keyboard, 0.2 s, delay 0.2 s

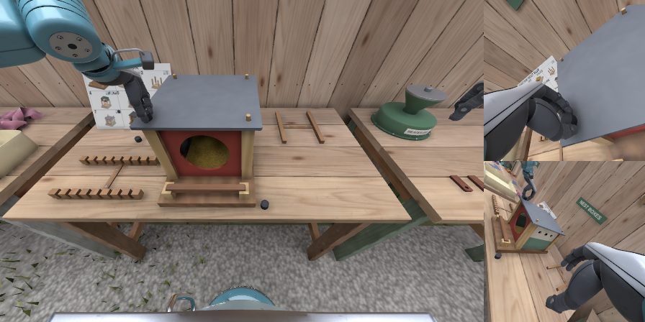R 397 162 216, -15 97 21, -55 -26 79, 65, tips 15 7 124, 23 87 125, 6 87 125. L -251 234 378, 0 100 0, 31 0 -95, 22, tips 15 -26 125, 24 -61 126, 6 -64 126. Base. Head 0 48. Camera 532, 0 74 67, 100 0 0

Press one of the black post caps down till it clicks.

R> x1 L> r2 w1 x17
